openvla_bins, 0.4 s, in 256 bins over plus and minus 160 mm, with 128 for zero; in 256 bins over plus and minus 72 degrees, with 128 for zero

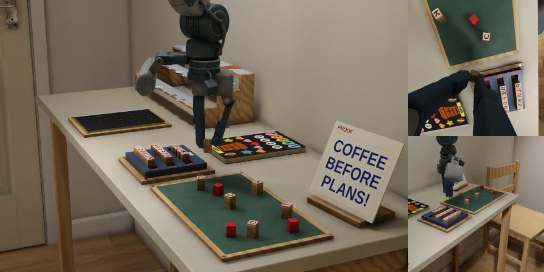R 1 10 1411, 0 96 29, -99 -3 11, 15. Camera 502, 0 -95 -30

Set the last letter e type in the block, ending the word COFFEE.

83 110 190 128 94 118 31
